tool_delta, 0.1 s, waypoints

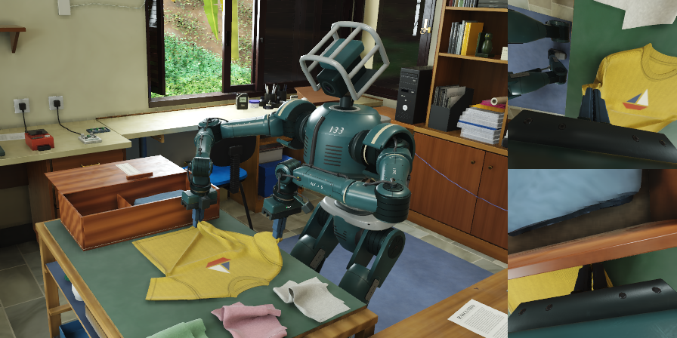R -167 729 1561, -8 99 10, 82 1 57, 5. L 92 658 1351, -10 99 14, -82 0 -57, 2. Base. Camera 764, 1 32 95, 100 -3 0

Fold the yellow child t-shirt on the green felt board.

R500500498501499499495 L501492509500500500501 B500500500
